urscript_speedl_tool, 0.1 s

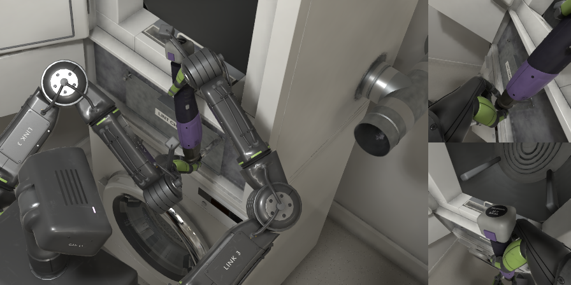R 15 1155 1064, -45 88 14, 56 16 81, 29, tips 15 21 124, 21 62 124, 4 69 126, -12 72 121, -28 78 109. L 49 1332 987, 68 50 53, 72 -36 -59, 12, tips 17 -29 124, 16 -66 125, 7 -46 63, -10 -43 56, -22 -41 51. Base. Camera 1583, 6 78 62, 100 -8 0

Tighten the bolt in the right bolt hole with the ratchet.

speedl(in_tool([0.000, 0.000, 0.000, 0.00, 0.00, 0.00]), a=5) # right
rq_move(216) # right
set_thumb([0.000, 0.000, 0.000]) # right
set_index([0.000, 0.000, 0.000]) # right
set_middle([0.000, 0.000, 0.000]) # right
set_ring([0.000, 0.000, 0.000]) # right
set_little([0.000, 0.000, 0.000]) # right
speedl(in_tool([0.000, 0.000, 0.000, 0.00, 0.00, 0.00]), a=5) # left
rq_move(255) # left
set_thumb([0.000, 0.000, 0.000]) # left
set_index([0.000, 0.000, 0.000]) # left
set_middle([0.000, 0.000, 0.000]) # left
set_ring([0.000, 0.000, 0.000]) # left
set_little([0.000, 0.000, 0.000]) # left
set_base([0.000, 0.000, 0.00])
